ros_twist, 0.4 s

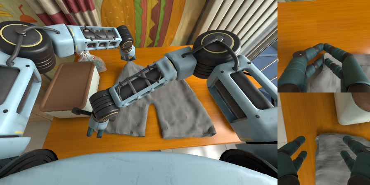R 251 184 71, 3 41 -91, 100 -7 0, 77, tips 19 -46 131, 19 47 131, -19 47 131, -19 -46 131. L 664 63 93, 50 -1 -87, -1 -100 0, 0, tips 19 4 131, 19 -5 132, -19 -9 131, -19 8 130. Base. Head 0 58. Camera 123 1 534, 53 0 -85, 0 -100 0

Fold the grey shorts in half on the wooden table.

right_twist: {linear: {x: -0.004, y: 0.009, z: -0.020}, angular: {x: 0.02, y: 0.00, z: 0.05}}
right_gripper: {position: 0.063}
right_thumb: {thumb_x: 0.000, thumb_y: 0.013, thumb_z: 0.000}
right_index: {index_x: 0.000, index_y: -0.014, index_z: 0.000}
right_middle: {middle_x: 0.000, middle_y: -0.014, middle_z: 0.000}
right_ring: {ring_x: 0.000, ring_y: 0.014, ring_z: 0.000}
left_twist: {linear: {x: 0.000, y: 0.000, z: 0.000}, angular: {x: 0.00, y: 0.00, z: 0.00}}
left_gripper: {position: 0.000}
left_thumb: {thumb_x: 0.000, thumb_y: 0.000, thumb_z: 0.000}
left_index: {index_x: 0.000, index_y: 0.000, index_z: 0.000}
left_middle: {middle_x: 0.000, middle_y: 0.000, middle_z: 0.000}
left_ring: {ring_x: 0.000, ring_y: 0.000, ring_z: 0.000}
cmd_vel: {linear: {x: 0.000, y: 0.000}, angular: {z: 0.000}}
head: {pan: 0.00, tilt: 0.00}
